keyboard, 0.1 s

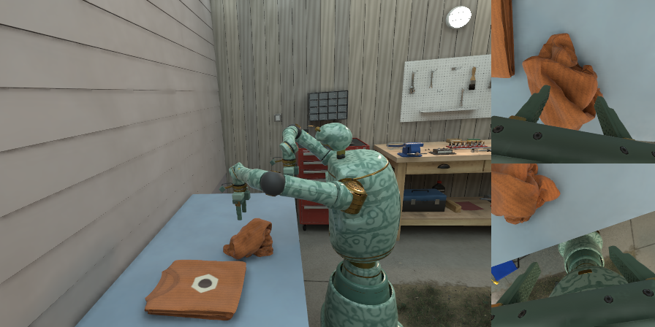R 189 465 1215, 0 100 0, 25 0 97, 110. L -57 549 1140, 0 100 0, 25 0 97, 72. Base. Camera 723, -2 25 97, 100 7 0

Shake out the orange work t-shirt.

L> a5 f3 w13
